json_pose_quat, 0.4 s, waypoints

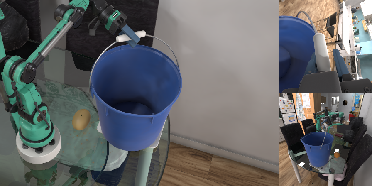R 316 -24 388, 41 -83 -38, -5 -44 90, 28. Camera -155 -771 1275, 35 51 -79, 88 -48 8
{"arm": {"position": [0.316, -0.024, 0.388], "rotation": [0.524, 0.826, 0.088, 0.190], "gripper": 0.028}}

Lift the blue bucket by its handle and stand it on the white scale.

{"arm": {"position": [0.315, 0.074, 0.321], "rotation": [0.551, 0.789, 0.135, 0.237], "gripper": 0.036}}
